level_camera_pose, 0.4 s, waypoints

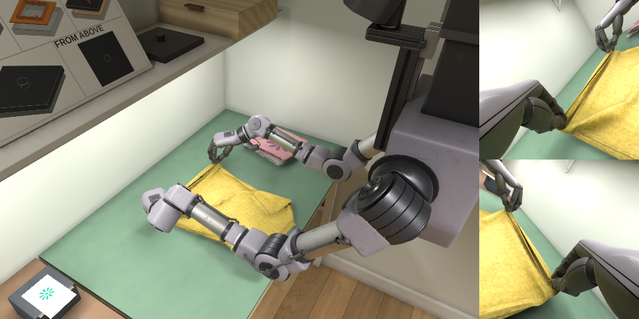R -87 886 1141, -39 92 -3, -92 -39 -6, 0, tips 14 40 125, 21 50 125, 5 51 127, -11 47 121, -28 49 109. L -248 886 879, -15 92 36, 35 39 -85, 0, tips 13 -45 124, 21 -50 125, 5 -53 127, -11 -47 122, -28 -48 110. Base. Camera 938, 0 61 79, 100 -1 0
R478722535461592497408461494000t500500500i500500500m500500500r500500500l500500500 L438721470485592536535539415000t500500500i500500500m500500500r500500500l500500500 B500500500

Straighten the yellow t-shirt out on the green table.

R478727537473596499404473495000t505532484i498482492m500488493 L437727469489596525539527412000t506469484i499517492m500513493
